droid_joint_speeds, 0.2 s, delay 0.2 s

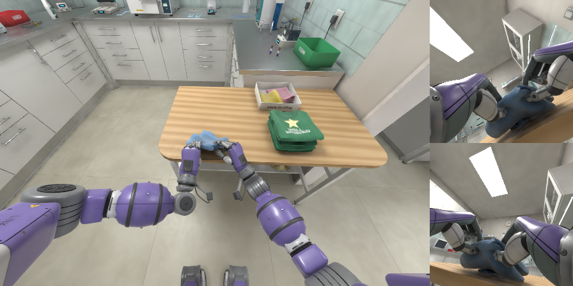R joints 26 13 -23 82 -14 36 46, 506 -7 851, 64 73 -26, 40 -2 92, 0, tips 19 38 123, 16 60 125, 6 45 62, -10 43 56. L joints 66 34 -101 98 -70 -83 122, 509 61 852, 90 -13 -41, -41 0 -91, 0, tips 13 -41 123, 17 -58 125, 7 -45 63, -10 -43 56. Torso joints 434. Base. Head 0 52. Camera 161 0 1310, 62 0 -78, 0 -100 0

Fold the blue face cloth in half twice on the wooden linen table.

[-0.08, 0.01, 0.01, 0.03, 0.00, 0.04, -0.03, 1.00, 0.000, 0.000, 0.000, 0.000, 0.000, 0.000, 0.000, 0.000, 0.000, 0.000, 0.000, 0.000, -0.06, 0.00, -0.02, -0.01, -0.05, -0.04, 0.01, 1.00, 0.000, 0.000, 0.000, 0.000, 0.000, 0.000, 0.000, 0.000, 0.000, 0.000, 0.000, 0.000, 0.000, 0.000, 0.000, 0.00, 0.00, 0.00]
